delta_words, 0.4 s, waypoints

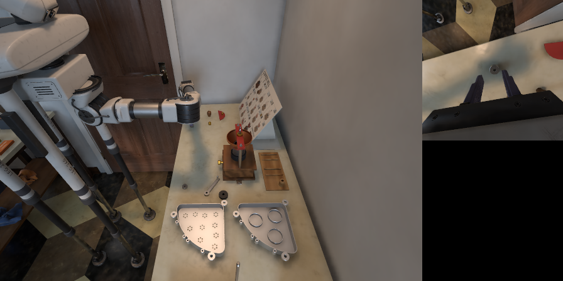R -154 736 997, 0 100 -1, 5 1 100, 41. Base. Camera 786, -3 67 74, 100 5 0

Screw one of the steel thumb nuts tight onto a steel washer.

R left 3 down 3 away 5 ccw 2 B501500500
